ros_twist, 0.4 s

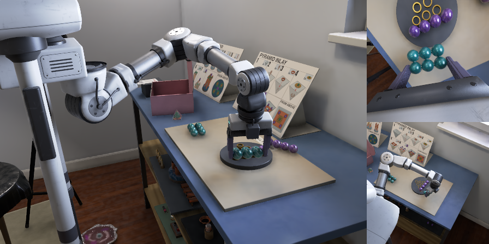R 631 -230 94, 5 15 -99, 93 -36 0, 89. Base. Camera 158 -940 541, 34 86 -38, 92 -39 -6

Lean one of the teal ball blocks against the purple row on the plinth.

twist: {linear: {x: 0.060, y: 0.106, z: 0.051}, angular: {x: -0.59, y: 0.20, z: 0.18}}
gripper: {position: 0.079}
cmd_vel: {linear: {x: 0.000, y: 0.000}, angular: {z: 0.000}}
